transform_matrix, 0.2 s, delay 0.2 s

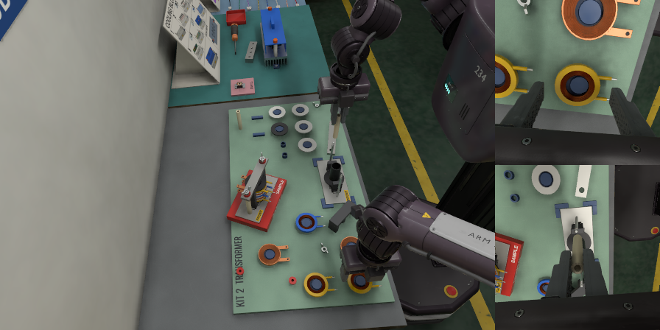R 384 -51 1001, 0 0 -100, -100 -1 0, 12. L 381 300 842, 0 -1 -100, -100 -5 0, 72. Base. Camera 587 587 1659, 4 -61 -79, -100 4 -9
right matrix: 0.007 -1.000 -0.001 0.384 -1.000 -0.007 -0.002 -0.051 0.002 0.001 -1.000 1.001; gripper: 0.012
left matrix: 0.046 -0.999 0.000 0.381 -0.999 -0.046 -0.006 0.300 0.006 0.000 -1.000 0.842; gripper: 0.072
base: 0.000 0.000 0.000

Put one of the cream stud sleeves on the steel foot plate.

right matrix: 0.007 -1.000 -0.001 0.384 -1.000 -0.007 0.000 -0.052 0.000 0.001 -1.000 1.001; gripper: 0.007
left matrix: 0.009 -1.000 0.001 0.381 -1.000 -0.009 -0.001 0.306 0.001 -0.001 -1.000 0.839
